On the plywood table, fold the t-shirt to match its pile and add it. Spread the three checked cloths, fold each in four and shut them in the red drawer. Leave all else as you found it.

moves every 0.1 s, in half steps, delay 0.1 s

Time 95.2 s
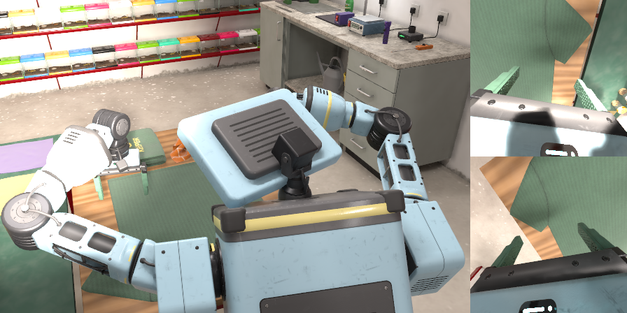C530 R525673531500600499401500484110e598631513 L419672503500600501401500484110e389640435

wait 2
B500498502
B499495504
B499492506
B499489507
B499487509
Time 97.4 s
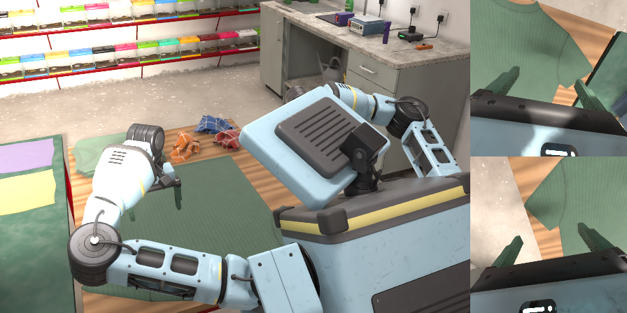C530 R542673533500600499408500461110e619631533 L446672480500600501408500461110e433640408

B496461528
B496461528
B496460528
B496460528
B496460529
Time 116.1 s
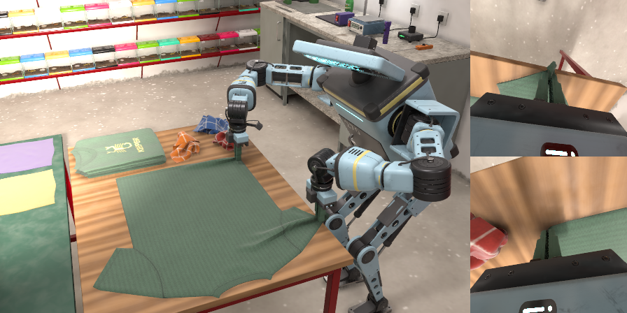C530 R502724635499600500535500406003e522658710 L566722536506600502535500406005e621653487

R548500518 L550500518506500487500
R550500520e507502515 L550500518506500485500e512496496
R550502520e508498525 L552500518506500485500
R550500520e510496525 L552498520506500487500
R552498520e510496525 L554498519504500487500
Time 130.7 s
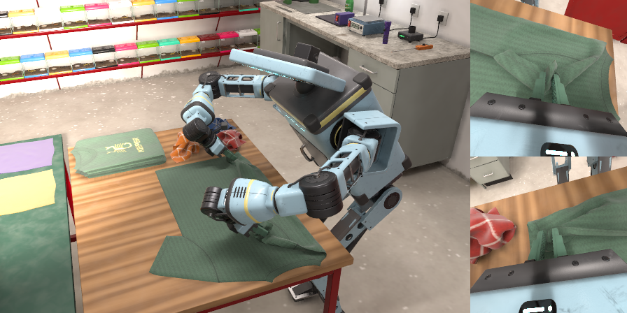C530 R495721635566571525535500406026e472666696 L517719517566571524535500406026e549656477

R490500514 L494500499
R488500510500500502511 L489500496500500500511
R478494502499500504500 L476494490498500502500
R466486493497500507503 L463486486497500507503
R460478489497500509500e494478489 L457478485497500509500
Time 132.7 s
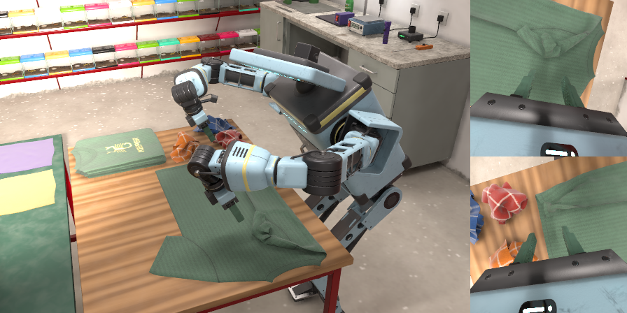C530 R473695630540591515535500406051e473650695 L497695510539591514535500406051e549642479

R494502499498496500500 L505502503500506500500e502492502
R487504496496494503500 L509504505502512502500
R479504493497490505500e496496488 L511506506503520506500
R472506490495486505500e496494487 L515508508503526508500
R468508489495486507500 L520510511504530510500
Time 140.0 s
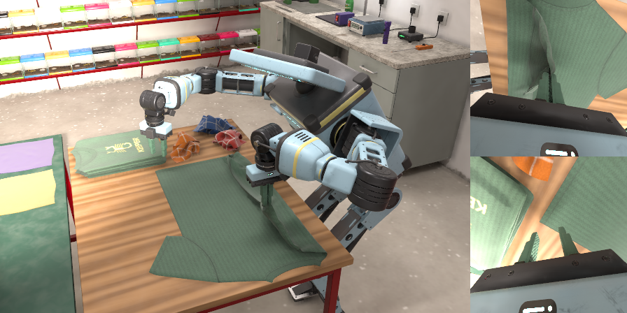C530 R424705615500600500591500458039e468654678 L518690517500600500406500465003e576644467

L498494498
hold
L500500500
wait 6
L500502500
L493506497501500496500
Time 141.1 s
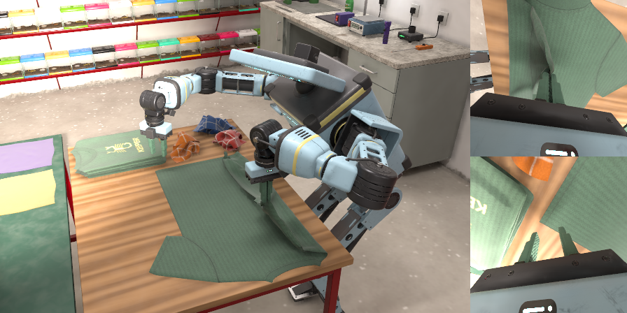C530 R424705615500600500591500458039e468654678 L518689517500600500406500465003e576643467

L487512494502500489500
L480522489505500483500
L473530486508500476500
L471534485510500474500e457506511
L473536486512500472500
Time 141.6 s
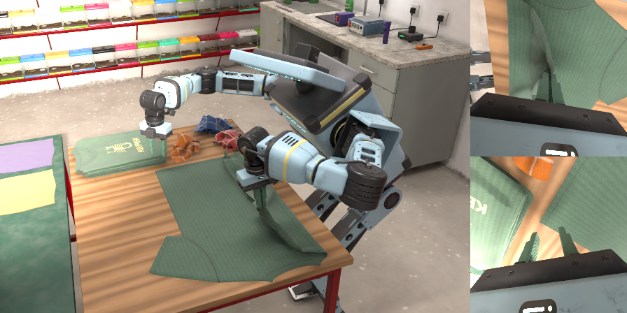C530 R424705615500600500591500458039e468654678 L514693515513599504407513465003e570645469

L476538488512500472500
L478540488510500472500
L480542489508500476500
L480544491509500478500
L482546491509500478500
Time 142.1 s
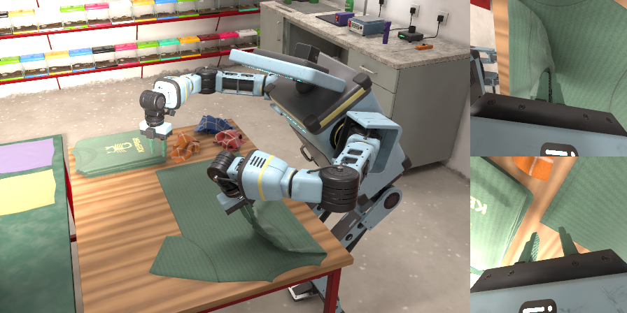C530 R424705615500600500591500458039e468654678 L507704511537592514414540468003e557650473

L484546490507500479500
L487546492507500481500e463526520
L489544494505500483500e463520522
L493534495504500487500e474522516
L496522499503500491500e484520511
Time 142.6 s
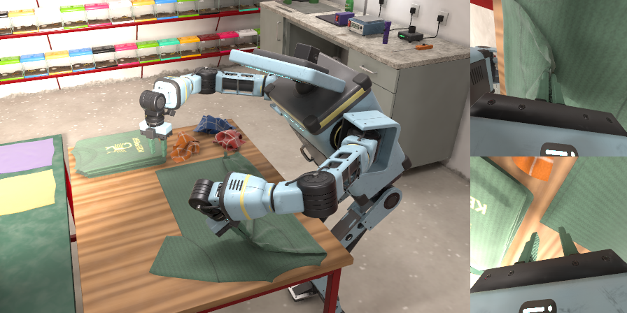C530 R424705615500600500591500458039e468654678 L502717509555581520425559471003e545658479

L498512498501500496500e493510505
Le496500503
L500500500
hold
hold
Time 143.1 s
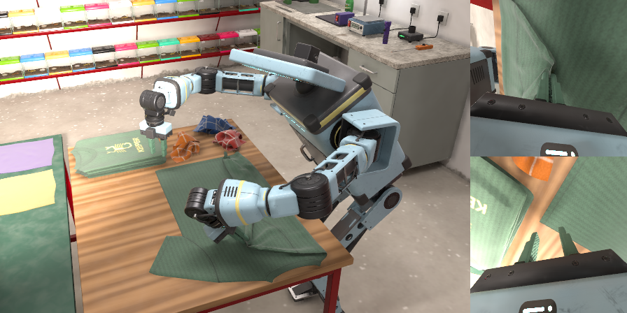C530 R424705615500600500591500458039e468654678 L502720509558579521426561472003e544659480

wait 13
L498500500502500500510
L496500499502500500523
L491496497
L483492493498500500510
L463482486495500509500
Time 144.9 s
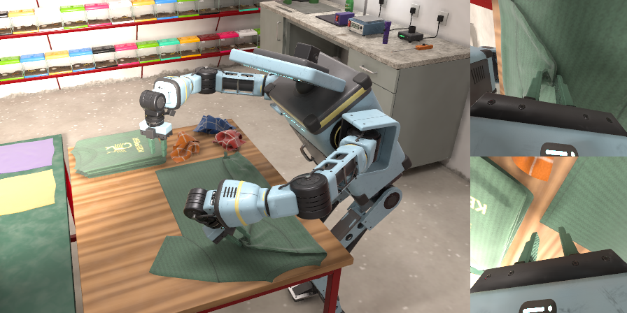C530 R424705615500600500591500458039e468654678 L501719509558579522426562473029e542660481

L446474481493500517503
L435470476491502522500
L431470473492500524500e477476520
L429474473490500526500e481476519
L431480473488500526500e485480519
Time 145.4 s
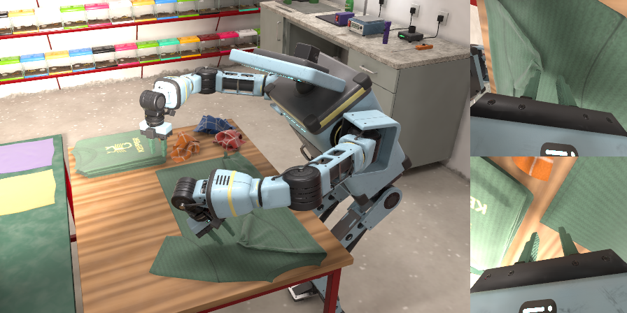C530 R424705615500600500591500458039e468654678 L487712503545588517418548470032e538655485

L431482475488500528500e485482517
L429482475488500528500e481486519
L429484473488500528500e485490519
L427486474489502530500e483488519
L431490473490502528500
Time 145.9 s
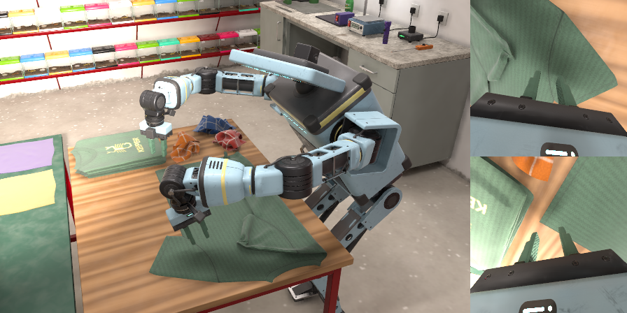C530 R424705615500600500591500458039e468654678 L465707496518598507408520466032e532651492

L435494476490500524500
L448496482493500519500
L465500488494500513500
L483500495
L494500499499500504500
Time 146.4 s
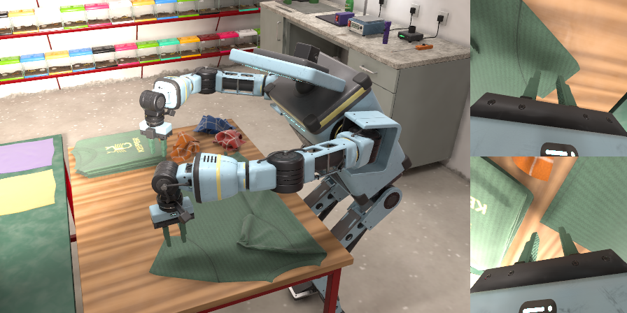C530 R424705615500600500591500458039e468654678 L452705491501600500406501465032e528651496

L498500500500500502500
hold
hold
B501500500
B510500500
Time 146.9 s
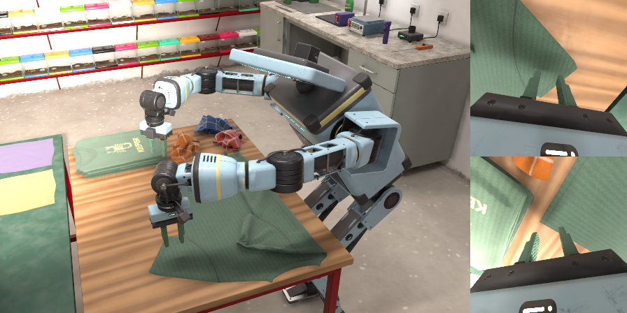C530 R424705615500600500591500458039e467654678 L451705491500600500406500465032e528651496

B523500500
B533500500
B533500500
L500502500 B521500500
hold
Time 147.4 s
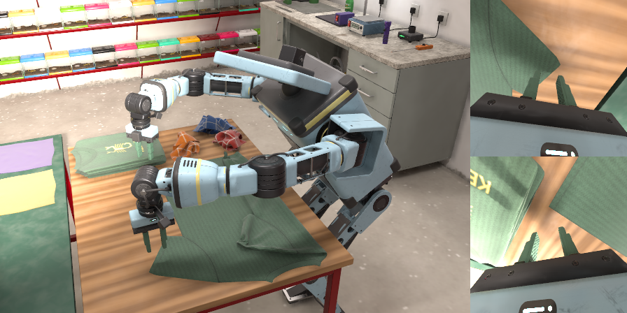C530 R410706610501600500591499458039e454654673 L437706486501600500406501465032e515651491

hold
hold
hold
hold
hold
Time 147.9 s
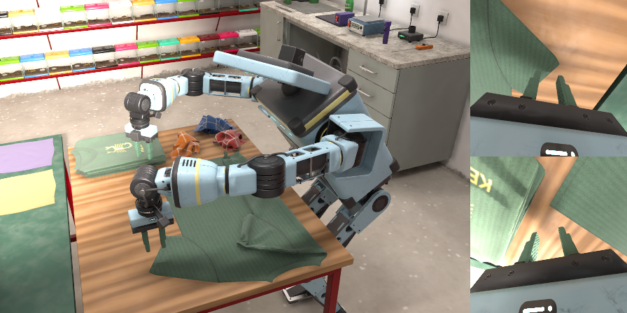C530 R411705610500600500591500458039e455654674 L439705486500600500406500465032e516651491

hold
hold
hold
R509510507 L495508497
R523520514 L493518493
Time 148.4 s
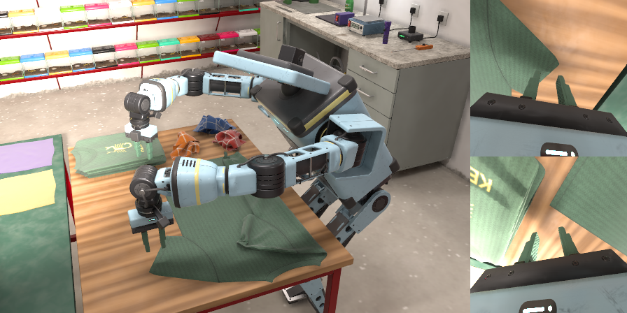C530 R412706610500600500591500458039e455655674 L438706486500600500406500465032e515651492

R530530521 L488528492
R532538523500500500497 L486534490
R528544522 L488540490
R521548517 L490542491
R512550508 L495546495
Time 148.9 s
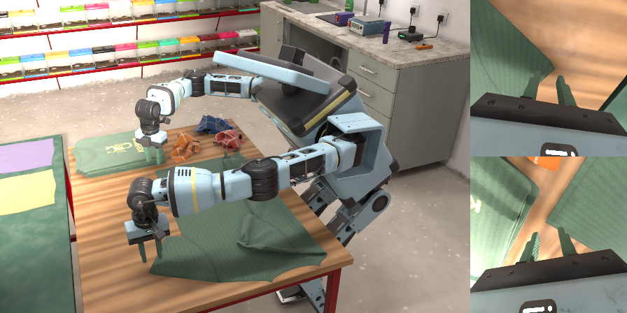C530 R420716616500600500591500458036e457660683 L436715483500600500406500465032e511658496

R507550503 L498546498
R502542500e500512500 L498540500
R500532500 L500530500
R500516500 L500516500
R500506500
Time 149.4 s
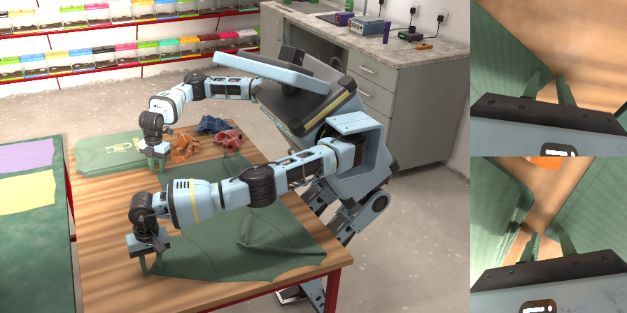C530 R420726616500600500591500458036e457663684 L435724483500600500406500465032e511663497

hold
hold
R502504500500500500494 L502506500500500500494
R504504497500500500487 L504506501500500500489
R506504497 L506506501
R504504497500500502491 L504506501500500500492
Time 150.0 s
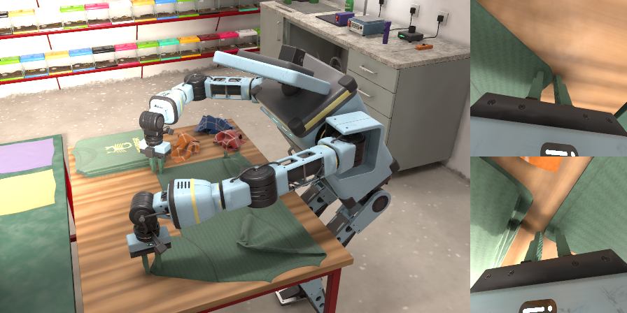C530 R421726616500600500591499458023e457664684 L436724484500600500406500465021e511663496

R506504497 L504506501
R504506497500500500496 L504506499500500500496
R506506497 L506506501
R506504497500500500496 L506506501500500500497
R506504497 L506506501
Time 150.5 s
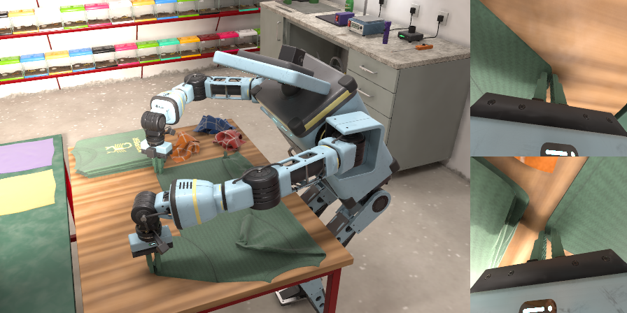C530 R423726615500600499591500459005e457664684 L437724484500600500406500465003e513662493

R504506499502500500495 L504506501
R506506499 L506506501
R506504497 L506506501
hold
hold
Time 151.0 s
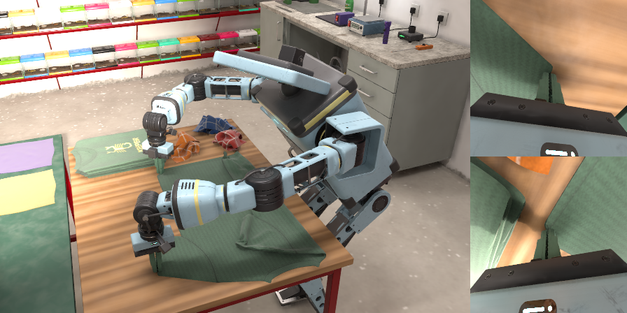C530 R424726615500600500591500458002e457664684 L438724484500600500406500465003e515662491

hold
hold
R502500500500498500500 L504496501e503490495
R504494501500494500500 L509482503e507478491
R507486503500490500500 L513464504e513472484
R507478503500486500500 L517450507
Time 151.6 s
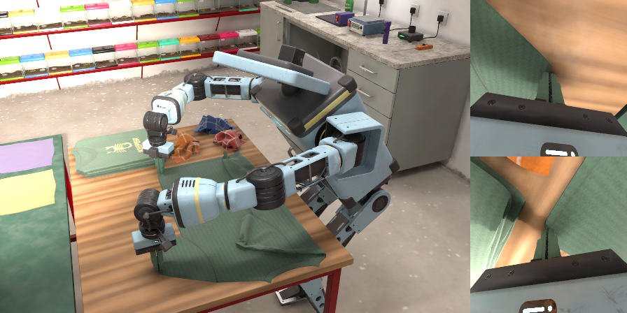C530 R424725615500600500592500461002e457663684 L439722485500600500406500465003e516659490

R509476503500484500500 L522444509
R509476505500484500500 L524442508
R511476504500484500500 L526444510
R513476504500484498500 L528448512
R513478504500484498500 L530450511
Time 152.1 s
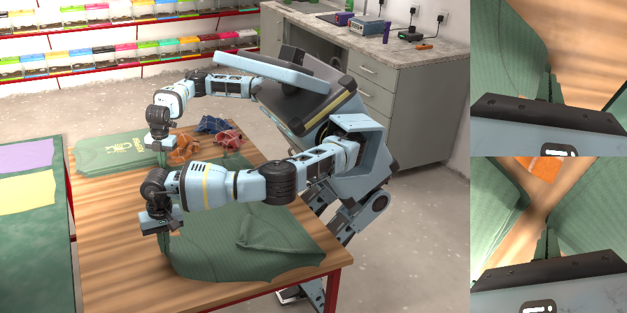C530 R427718616500600500597500477002e458660687 L447705488500600500406500465003e524650483

R513480504500482500500 L530452511
R513480506502482500500 L532454511e530470483
R513482506502484500500 L535458512
R513484506500484500500 L537462514
R513484506500482500500 L537464514
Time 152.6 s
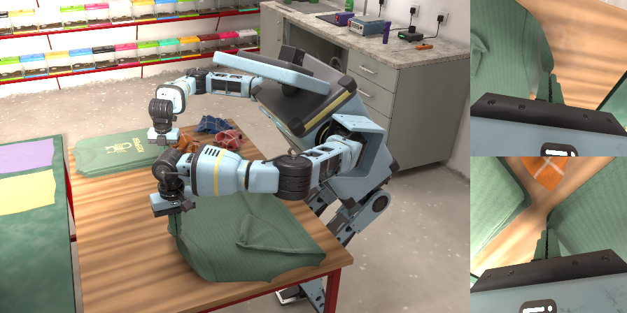C530 R431713617500600500600500492002e459658689 L456693491500600500406500465003e532643477

R515486506500480500500 L537466514
R517486507500480500500e504490510 L541466515
R517486507500480500500e506484513 L543468517
R519488507500482500500e506488513 L546468519
R519488507500482500500e504498510 L548470518
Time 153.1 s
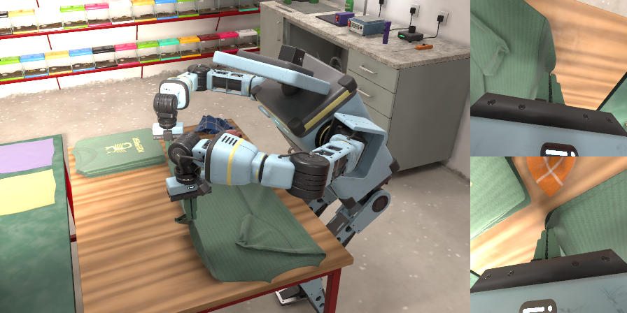C530 R435708619500600499599500510002e460655692 L467684495499600500406499465003e541638473

R520492509502480500500e504500512 L552476518e538492484
R520488509502480500500 L554472519e538486486
R522488509500480500500 L554472521e538488486
R524494508500482500500 L554482521e536496486
R519494507500484500500 L548484518e533496488
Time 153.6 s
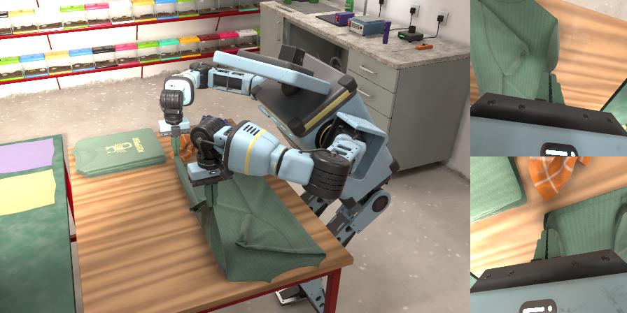C530 R441706621500600500596500528002e462655696 L482677500499600500406499465003e551636468

R515496506500488500500 L539488514e525496492
R511496504500492500500 L528492512
L513496506
R500500502500498500500
L500500500
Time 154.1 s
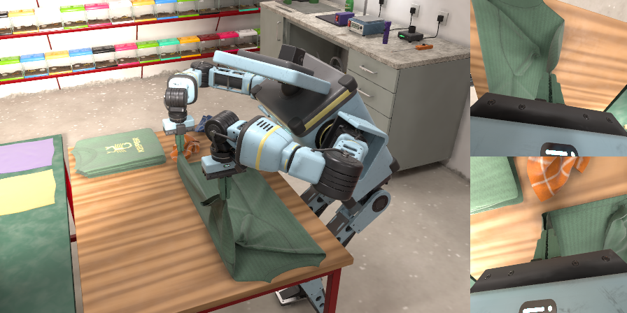C530 R444705622500600500594500535002e462655697 L488675503500600500406500465003e555636467

R500500500
L500500500
hold
hold
hold
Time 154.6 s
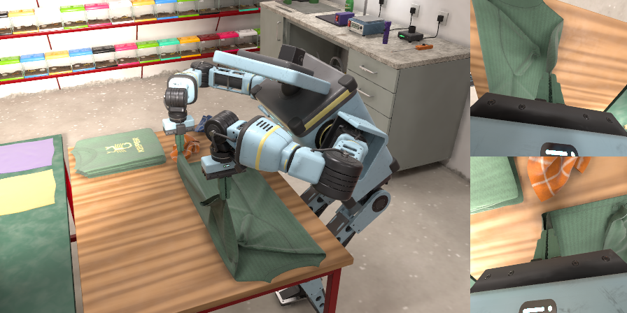C530 R444705622500600500594500535002e462655697 L488675503500600500406500465003e555636467

hold
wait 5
R498500500 L498500500 B499500500
R496500499 L496500499 B498500500
R495500497 L493500497 B497500500
R493500497 L493500497 B496500500
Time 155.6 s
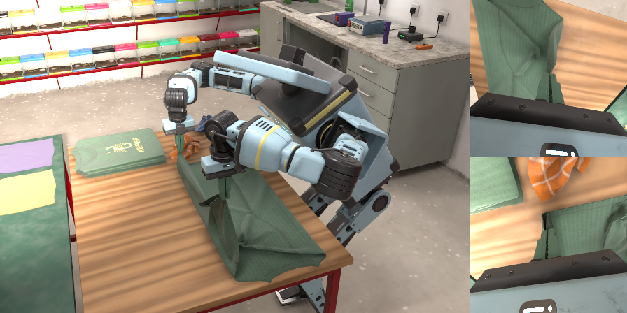C530 R444705622500600500594500535002e463655697 L488675503500600500406500465003e555636468

R489500496 L489500496 B494500500
R487500496 L487500494 B493500500
R485500494 L485500494 B492500500
R483500493 L483500495 B491500500
R481500493 L481500493 B489500500
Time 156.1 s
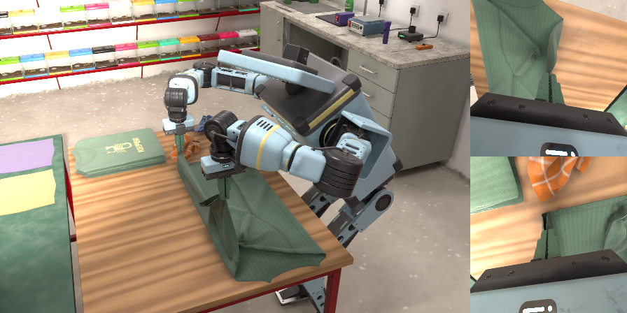C530 R444705622500600500594500535002e465655696 L488675503500600500406500465003e556636470

R479500493 L478498491 B488500500
R478498491 L478498491 B487500500
R476500490 L476500490 B487500500
R474500490 L474502490 B486500500
R472500488 L472500490 B485500500
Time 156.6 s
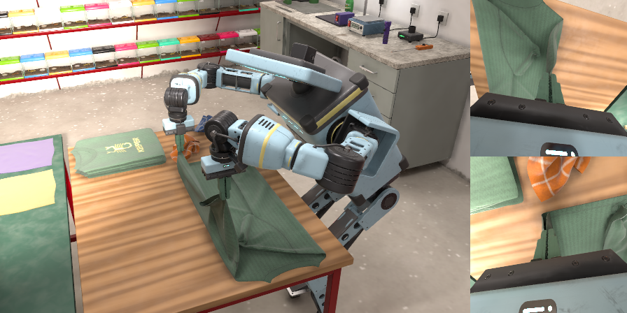C530 R444705622500600500594500535002e470655695 L488675503500600500406500465003e558636474

R472500488 L470498489 B485500500
R470500491 L470498489e480492513 B484500500
R468500489 L470502489 B484500500
R470498489 L470500489 B484500500
R469498487e494490477 L467500487 B483500500
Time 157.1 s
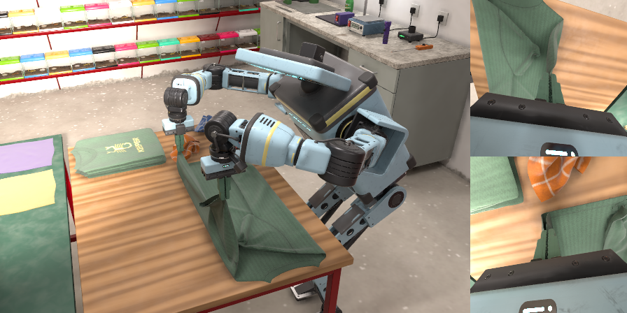C530 R444705622500600500594500535002e477656692 L488675503500600500406500466003e560635481

R467500487 L467500487 B483500501
R470500489500500500500 L470500489 B483500501
R470502489 L470500489 B483500500
R470500489 L468500489 B484500500
R470498489 L470500489 B484500500
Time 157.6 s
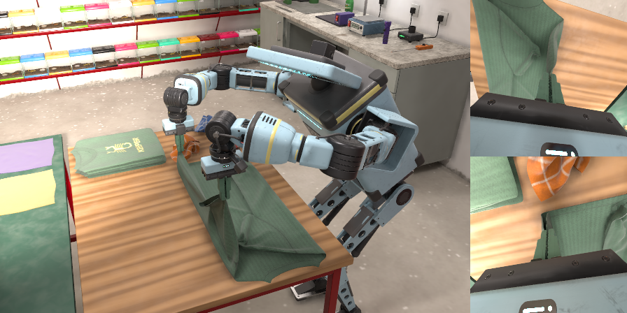C530 R444705622500600500594500535002e482655689 L488675503500600500406500465003e562635487

R470500489 L470500489 B484500500
R472500490 L472500488 B485500500
R474500490 L474500490 B486500500
R474500490 L474500490 B487500500
R476500490 L476500490 B487500500
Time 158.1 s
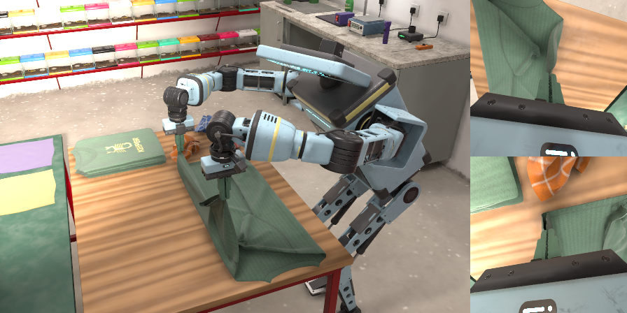C530 R444705622500600500594500535002e490655684 L488675503500600501406500465003e563636496

R478500491 L478500491 B488500500
R481500493 L481500493 B489500500
R481500493 L481500493 B490500500
R483500493 L483502495 B491500500
R487500494 L487500494 B493500500
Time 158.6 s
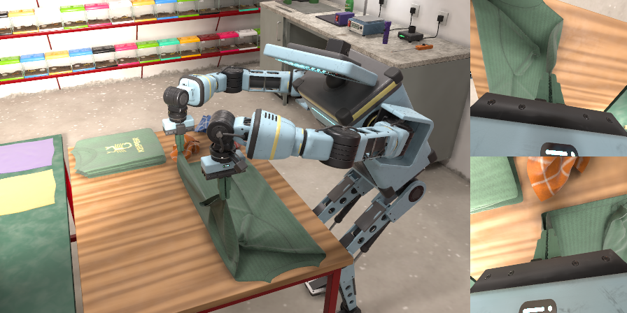C530 R444705622500600500594500535002e495655680 L488675503500600500406500465003e563637503

R489500496 L489500496 B494500500
R489502498 L489500496 B495500500
R494500499 L491500497 B496500500
R498500498
R498500498
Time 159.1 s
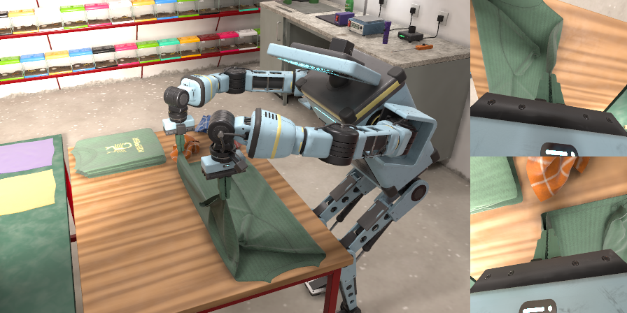C530 R444705622499600500594501535002e497655679 L488675503500600500406500465003e563637506

hold
hold
hold
hold
hold
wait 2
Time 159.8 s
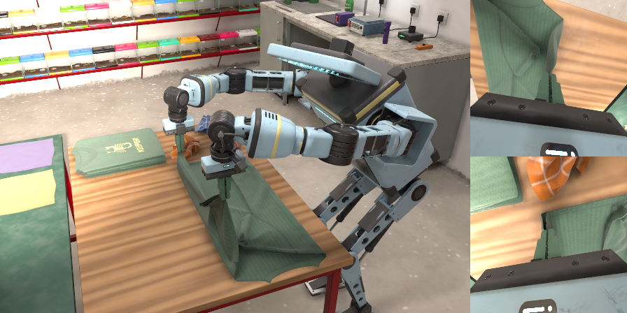C530 R444705622499600500594501535002e497655678 L488675503500600500406500465003e563637506

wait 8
R504500501500498500500 L509504503
R509502503498494502500 L519506507498500502500
R513504506497490505500 L533510513497500507500
R517506507495488505500 L541514517497500509500
R519506507495486505500 L548518518497500509500
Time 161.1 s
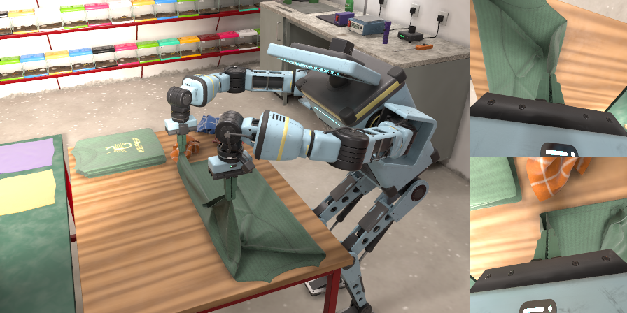C530 R446706623497600497591504541002e497656684 L494678505496600498406496465003e572638497

R519508507495486505500 L550520518497500509500
R520510509495486505500 L548522518497500509500e556508460
R520510509495486505500 L546524519499500508500e549506467
R520510509495486505500 L546526519497500509500e550510469
R519510507495486505500 L545528517497500509500e544510474
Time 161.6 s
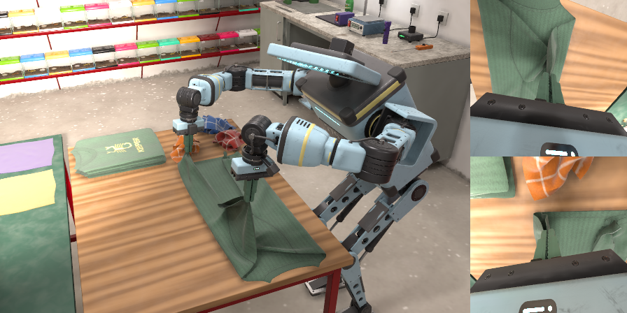C530 R452709625492599492585511552002e498658694 L507684510487599495407486465003e586640487

R517510507495486505500 L543530515497500507500
R517512507495484505500 L541530515497500509500
R515512508495484507500 L539530516497502509500
R515512508493486509500 L539532514498502511500
R515512506491488510500 L537534514496500511500
